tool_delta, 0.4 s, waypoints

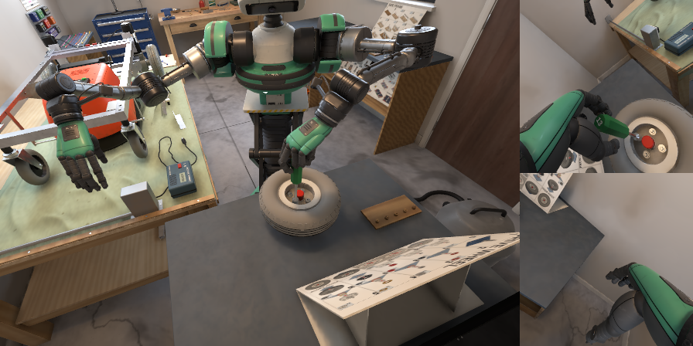R -448 409 470, 0 100 0, 39 0 -92, 95, tips 15 -8 124, 21 102 126, 4 102 125, -12 103 122, -27 100 104. L 71 431 482, 0 100 0, 94 0 35, 40, tips 15 -19 124, 24 -74 126, 6 -74 126, -10 -40 66, -21 -39 60. Base. Camera 690, -5 69 73, 100 7 0

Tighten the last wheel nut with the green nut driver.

R500499499500500500501t500499500i500501499m500500500l500501499 L501500499501500481501t500500500i500499500m500500500r500500499l500500500 B500500500
